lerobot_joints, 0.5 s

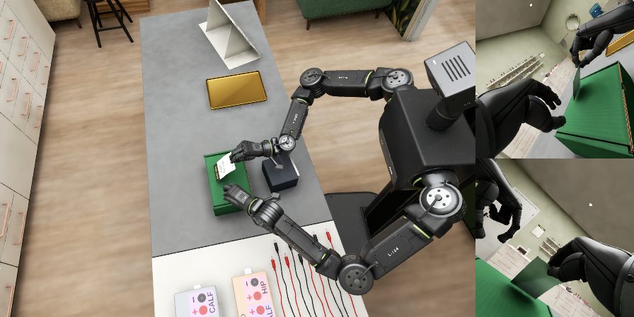R joints 63 35 -87 101 -36 -58 104, 643 -61 163, 83 16 -53, 52 9 85, 0, tips 12 37 104, 19 45 105, 5 45 104, -9 36 47, -18 35 43. L joints 53 33 -51 88 59 -37 -1, 653 65 146, 36 -32 -87, -66 58 -48, 20, tips 13 -23 104, 20 -55 105, 5 -56 105, -8 -34 56, -18 -33 50. Torso joints 693. Base. Camera 599 508 1156, 2 -50 -86, -100 3 -4
{"right_j1.pos": 62.5, "right_j2.pos": 34.9, "right_j3.pos": -87.1, "right_j4.pos": 100.6, "right_j5.pos": -36.3, "right_j6.pos": -58.1, "right_j7.pos": 103.8, "right_grip.pos": 0, "right_thumb_x.pos": 11.9, "right_thumb_y.pos": 36.8, "right_thumb_z.pos": 104.1, "right_index_x.pos": 19.0, "right_index_y.pos": 45.3, "right_index_z.pos": 105.1, "right_middle_x.pos": 5.4, "right_middle_y.pos": 45.4, "right_middle_z.pos": 104.4, "right_ring_x.pos": -8.7, "right_ring_y.pos": 36.0, "right_ring_z.pos": 47.1, "right_little_x.pos": -18.5, "right_little_y.pos": 35.4, "right_little_z.pos": 42.6, "left_j1.pos": 53.0, "left_j2.pos": 32.6, "left_j3.pos": -51.5, "left_j4.pos": 87.9, "left_j5.pos": 58.7, "left_j6.pos": -36.9, "left_j7.pos": -0.9, "left_grip.pos": 24, "left_thumb_x.pos": 12.8, "left_thumb_y.pos": -23.4, "left_thumb_z.pos": 104.2, "left_index_x.pos": 20.1, "left_index_y.pos": -55.5, "left_index_z.pos": 105.1, "left_middle_x.pos": 5.2, "left_middle_y.pos": -55.6, "left_middle_z.pos": 104.9, "left_ring_x.pos": -8.2, "left_ring_y.pos": -33.9, "left_ring_z.pos": 55.7, "left_little_x.pos": -18.0, "left_little_y.pos": -32.6, "left_little_z.pos": 50.2, "t1.pos": 693.3, "forward.pos": 0.0, "left.pos": 0.0, "turn_left.pos": 0.0}

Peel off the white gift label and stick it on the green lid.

{"right_j1.pos": 61.5, "right_j2.pos": 35.4, "right_j3.pos": -87.7, "right_j4.pos": 101.6, "right_j5.pos": -30.6, "right_j6.pos": -57.9, "right_j7.pos": 100.6, "right_grip.pos": 0, "right_thumb_x.pos": 12.2, "right_thumb_y.pos": 47.1, "right_thumb_z.pos": 100.1, "right_index_x.pos": 17.8, "right_index_y.pos": 38.1, "right_index_z.pos": 102.3, "right_middle_x.pos": 4.5, "right_middle_y.pos": 39.1, "right_middle_z.pos": 101.3, "right_ring_x.pos": -9.0, "right_ring_y.pos": 35.3, "right_ring_z.pos": 47.0, "right_little_x.pos": -18.1, "right_little_y.pos": 35.4, "right_little_z.pos": 42.4, "left_j1.pos": 57.7, "left_j2.pos": 20.8, "left_j3.pos": -54.1, "left_j4.pos": 69.7, "left_j5.pos": 68.4, "left_j6.pos": -30.9, "left_j7.pos": -15.8, "left_grip.pos": 25, "left_thumb_x.pos": 13.1, "left_thumb_y.pos": -23.4, "left_thumb_z.pos": 104.7, "left_index_x.pos": 20.2, "left_index_y.pos": -56.0, "left_index_z.pos": 105.4, "left_middle_x.pos": 5.2, "left_middle_y.pos": -55.8, "left_middle_z.pos": 104.9, "left_ring_x.pos": -8.2, "left_ring_y.pos": -34.0, "left_ring_z.pos": 55.7, "left_little_x.pos": -17.9, "left_little_y.pos": -32.6, "left_little_z.pos": 50.3, "t1.pos": 693.4, "forward.pos": 0.0, "left.pos": 0.0, "turn_left.pos": 0.0}
